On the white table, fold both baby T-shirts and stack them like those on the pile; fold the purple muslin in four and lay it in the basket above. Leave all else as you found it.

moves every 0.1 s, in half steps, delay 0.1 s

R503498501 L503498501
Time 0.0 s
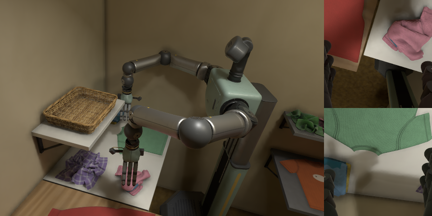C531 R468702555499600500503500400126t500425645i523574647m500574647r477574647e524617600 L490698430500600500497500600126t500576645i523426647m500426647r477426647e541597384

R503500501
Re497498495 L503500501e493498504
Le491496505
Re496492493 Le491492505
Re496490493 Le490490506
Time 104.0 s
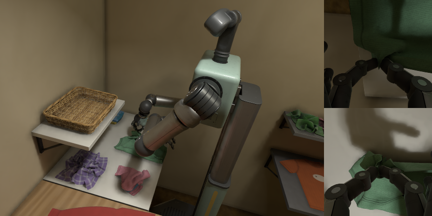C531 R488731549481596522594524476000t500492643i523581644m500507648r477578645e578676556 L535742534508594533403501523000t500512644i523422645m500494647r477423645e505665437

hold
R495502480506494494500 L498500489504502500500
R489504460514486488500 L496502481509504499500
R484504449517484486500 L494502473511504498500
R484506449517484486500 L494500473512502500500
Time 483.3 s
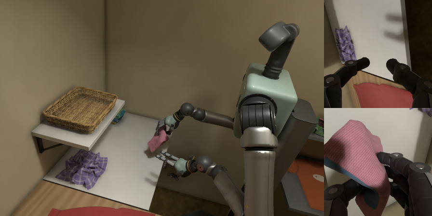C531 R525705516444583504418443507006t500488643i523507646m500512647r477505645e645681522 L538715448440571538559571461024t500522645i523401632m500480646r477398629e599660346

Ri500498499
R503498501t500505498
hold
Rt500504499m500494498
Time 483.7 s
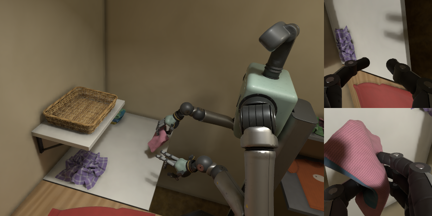C531 R525705517444583504417444507006t500488644i523507646m500512647r477506646e645681522 L538715448440571538559571461024t500522645i523401632m500480646r477398629e600659346

Ri500498500r500499500
Rt500503499i500499500
hold
Rt500503499m500495499r500499500
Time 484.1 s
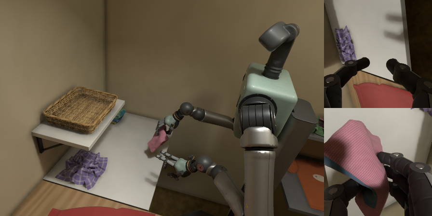C531 R525705516444583504417444507006t500487644i523508646m500512647r477506646e645681522 L538715448440571538559571461024t500522645i523401632m500480646r477398629e599659346

Rt500502500i500499500r500501500
Rt500501500m500496499e499498519
Re496496533
Re494496534
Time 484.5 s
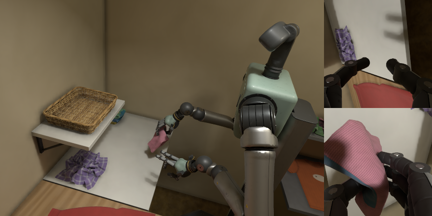C531 R525705516444583504417444507007t500486645i523508647m500511648r477507646e645681523 L538715448440571538559571461024t500522645i523401632m500480646r477398629e599659346

Re493496525
Rt500501500i500499500e489496525
Re485496527
Re483494531
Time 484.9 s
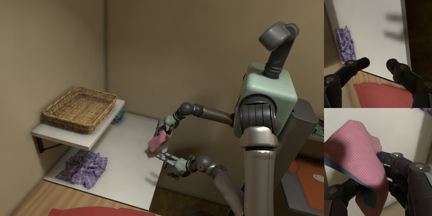C531 R525705516444583505418444507007t500486645i523508647m500511648r477508646e643680531 L538715448440571538559571461024t500522645i523401632m500480646r477398629e599659346

Re481492532
Re478490534
Re475488537
R500498500498502501500e474488536
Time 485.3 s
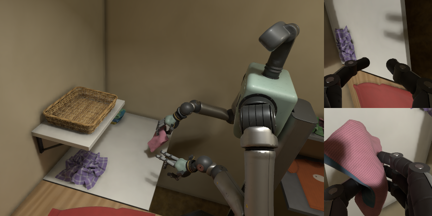C531 R525705517444583505418444507008t500486645i523508647m500511648r477507646e639678540 L538715448440571538559571461024t500522645i523401632m500480646r477398629e599659346

R495498507491514501500e482494517
R491496512485526502500e494504490
R488494511480532502500e500508479
R489496513480534502500e499508478
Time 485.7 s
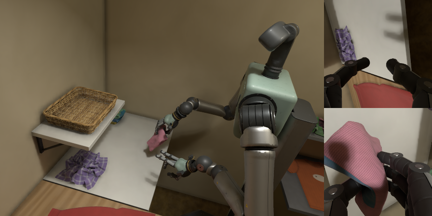C531 R524705518444582506419444518008t500486645i523508647m500511648r477508646e635676544 L538715448440571538559571461024t500522645i523401632m500480646r477398629e600659346

R486494515481534504500e499506482
R487494517481534504500e497506483
R487492517481534504500e495506484
R488494516481534504500e494504485
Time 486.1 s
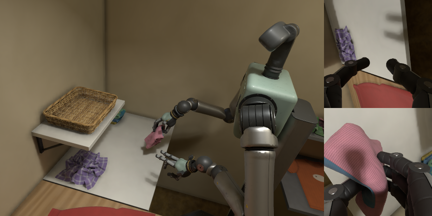C531 R520704521444582507429447546008t500486645i523508647m500511648r477508646e635678539 L538715448440571538559571461024t500522645i523401632m500480646r477398629e600659346

R487494514481534504500e494504485
R487494514481532504500e492502486
R487494514481532504500
R488494516483532503500
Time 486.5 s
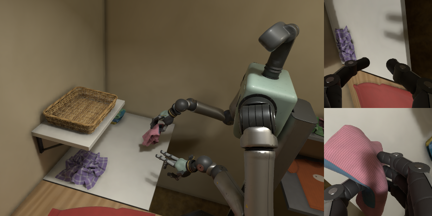C531 R517703524444582509444454569007t500485645i523508647m500511648r477508646e634679535 L538715448440571538559571461024t500522645i523401632m500480646r477398629e600660346

R487494517481534504500
R487494517481534504500
R488494516481534504500
R487492514481532504500
